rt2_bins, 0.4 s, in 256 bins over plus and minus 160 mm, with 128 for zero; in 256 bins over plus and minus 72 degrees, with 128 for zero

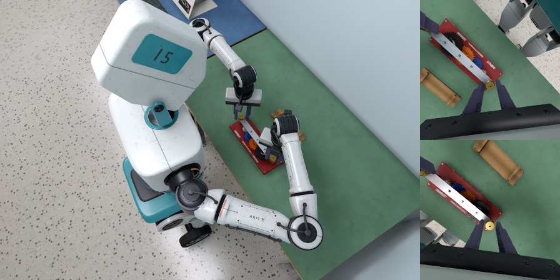R 387 -188 80, 0 0 -100, 59 -81 0, 35. L 373 31 80, 0 0 -100, -83 55 0, 35. Base. Camera 55 -450 1056, 14 41 -90, 89 -45 -7

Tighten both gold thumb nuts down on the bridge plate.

0 128 128 128 128 128 213 186 128 128 128 128 128 213 186 128 128 128
